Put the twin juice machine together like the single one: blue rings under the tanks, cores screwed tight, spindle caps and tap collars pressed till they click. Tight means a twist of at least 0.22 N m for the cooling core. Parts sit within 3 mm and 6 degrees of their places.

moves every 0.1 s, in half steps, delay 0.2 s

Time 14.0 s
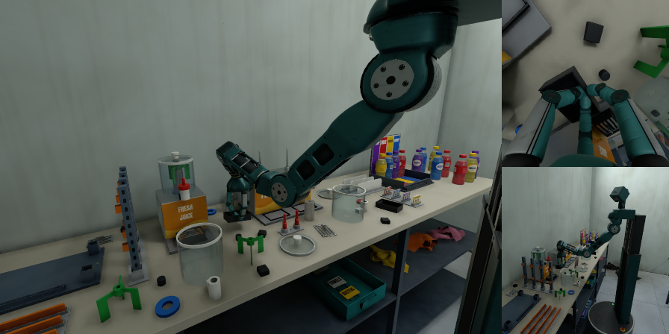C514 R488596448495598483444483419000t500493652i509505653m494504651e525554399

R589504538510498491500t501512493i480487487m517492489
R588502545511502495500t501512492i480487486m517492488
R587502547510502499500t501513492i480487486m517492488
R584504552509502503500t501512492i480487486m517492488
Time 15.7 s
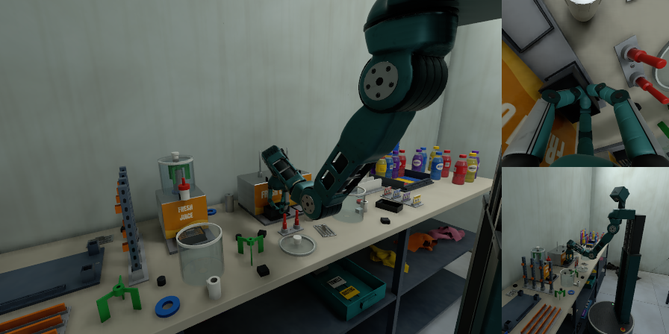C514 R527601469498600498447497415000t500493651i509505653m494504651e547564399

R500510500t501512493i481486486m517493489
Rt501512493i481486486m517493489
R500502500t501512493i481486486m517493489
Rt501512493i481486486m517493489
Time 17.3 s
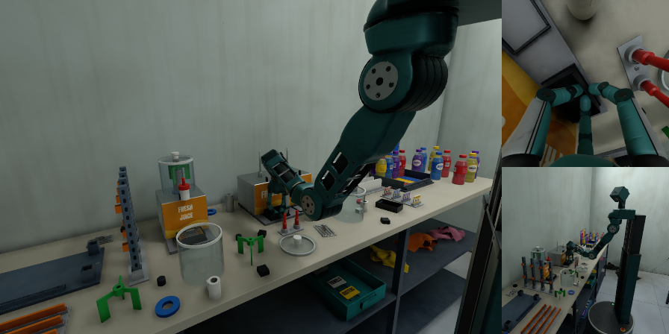C514 R527605469499600498447498415014t500485652i514508652m488507651e547564398

hold
hold
hold
R496468495502502501500
R488434489510506505500t500497500i502501500m498501500
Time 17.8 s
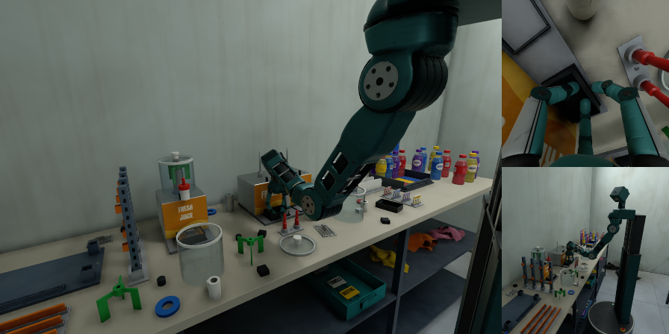C514 R527605469499600498447498415024t500480653i518510653m482510653e547564398

R468414470527518515500t500495500i504502500m496502500
R450406450543530527500
R441402455546538541500
R436398475541540553500
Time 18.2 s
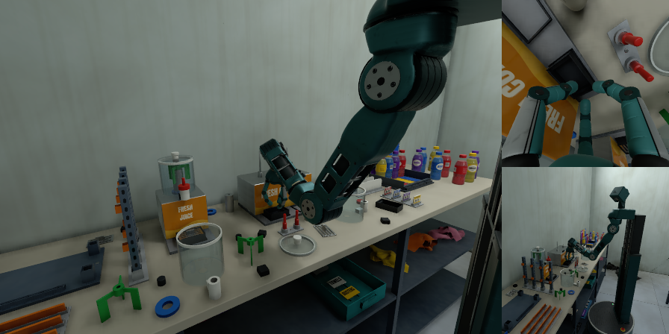C514 R522590465491599513439505421030t500476653i520512653m480512653e546565395

R431402508533540561500
R429408536524538566500
R431416554515536571500
R432426560509536572500
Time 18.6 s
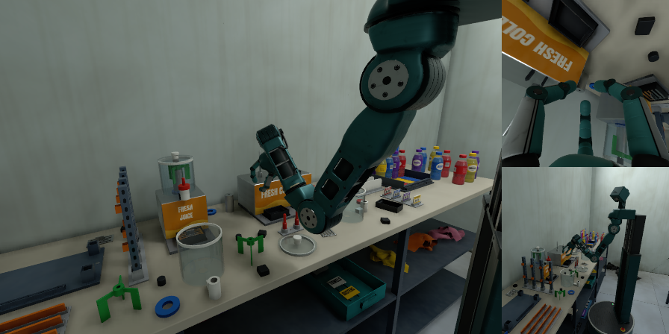C514 R507568463463580547417495444033t500475653i522512653m478513653e543568389

R442442557505538574500
R453458552501540575500
R463474544495542575500
R469486536489542574500
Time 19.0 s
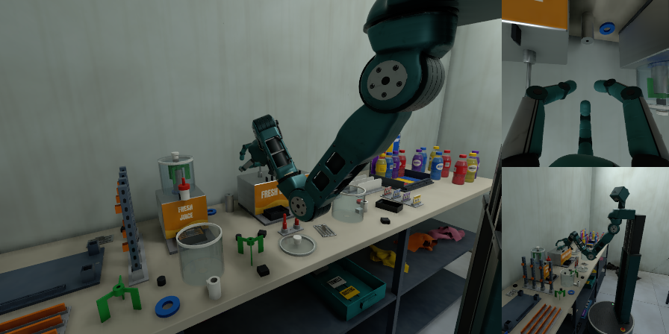C514 R492552476443550566419452467033t500475653i522512653m478513653e538563396

R474492531479542571500
R476494526472544567500
R479494521467546564500
R478496517462546561500
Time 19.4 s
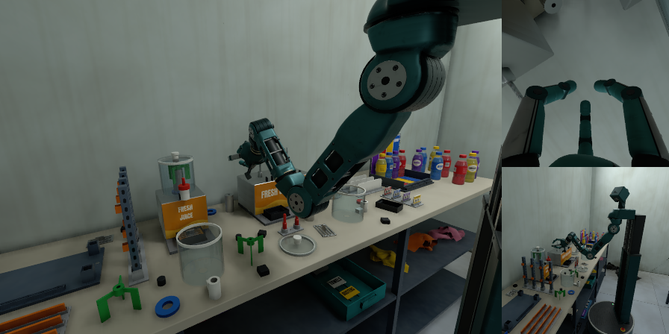C514 R486548485446528580451413497034t500475653i522512653m478513653e537561398

R479496513458548556500
R476498511458550554500
R476504509459552552500
R474508510459556552500
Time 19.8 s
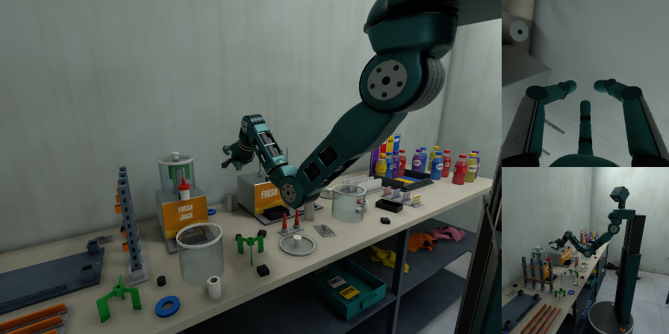C514 R481547488465532588499406534034t500475653i522512653m478513653e533556403

R471512509459556552500
R469514507460556549500
R467518508460558549500
R464520511460558547500
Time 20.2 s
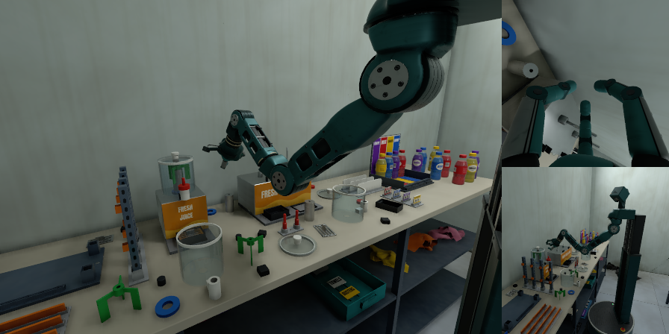C514 R475550490486549586550429549034t500475653i522512653m478513653e527549407

R462522511460558547500
R460522512460556547500
R458524513458556548500
R455522511456556549500
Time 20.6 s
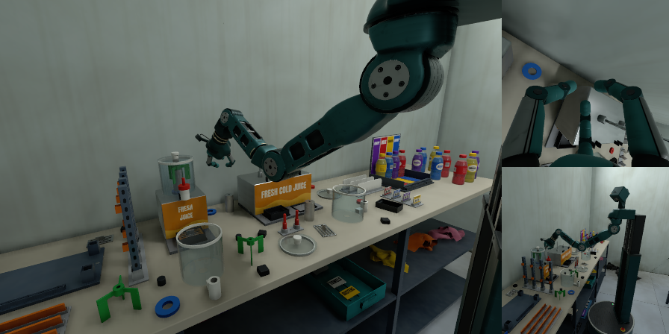C514 R467555492500571570589468533034t500475653i522512653m478513653e521540412

R452522506456554547500
R451522502455552545500
R458524500461544539500
R470526498471534529500
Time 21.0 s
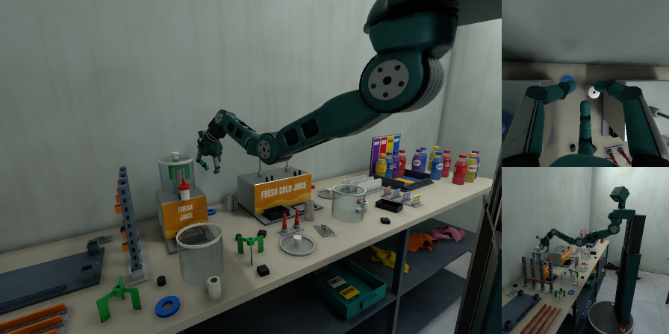C514 R456561493495590543600507497034t500475653i522512653m478513653e518529417

R485518498484518515500
R496504499495506506500
hold
R500500500
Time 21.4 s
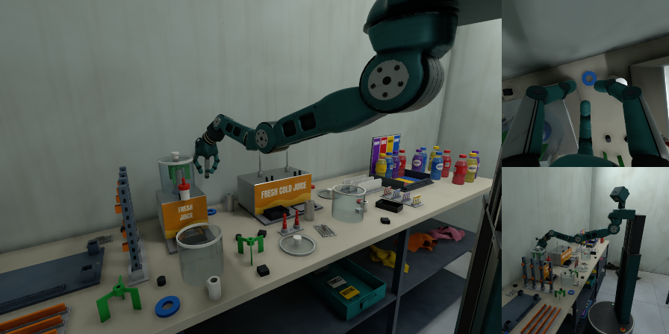C514 R451565492486595527594521473034t500475653i522512653m478513653e516521420

R500502500
R500508500e501506502
R500520500e501518502
R500532500e501532502
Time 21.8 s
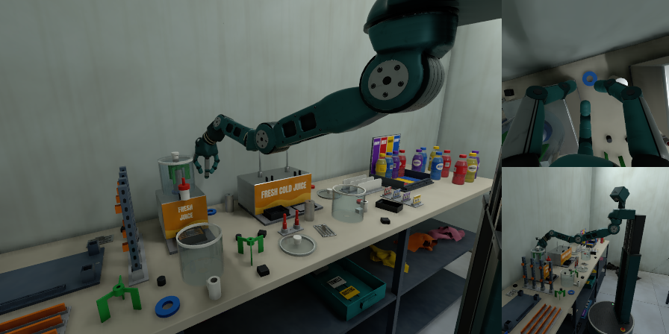C514 R450565492486595528594522473034t500475653i522512653m478513653e516522420

R500542500e501540502
R500548500e500542500
R500544500e500538500
R500540500e501536502
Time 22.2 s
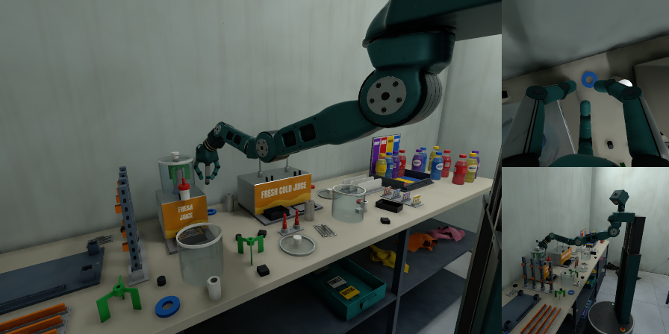C514 R451573492486595528594522473034t500475653i522512653m478513653e516528420

R500536500e501536502
R500536500e501538502
R500538500e501540502
R500540500e501540502
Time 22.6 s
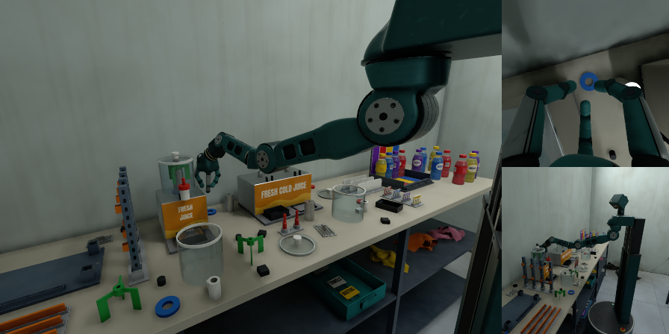C514 R450582492486595528594522473034t500475653i522512653m478513653e516536420

R500538500e501540502
R500538500e501540502
R502542499e500540500
R500536500e500536500
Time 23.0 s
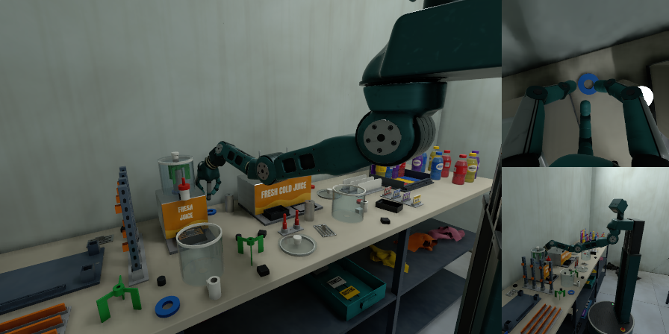C514 R450591492486595528594522473034t500475653i522512653m478513653e516545420

R500534500e501536502
R499532498e501536502
R500522500e501532502
R500508500e499518502
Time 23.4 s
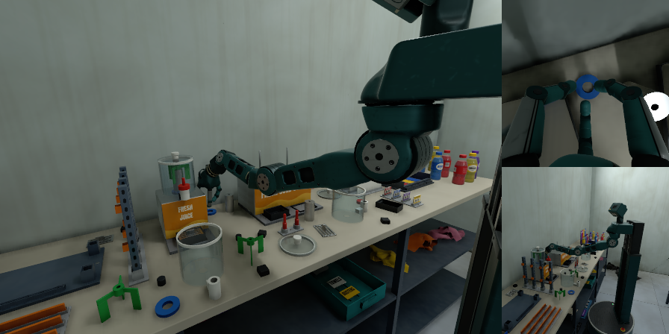C514 R451599492486595528594522473034t500475653i522512653m478513653e516553420

hold
hold
hold
hold
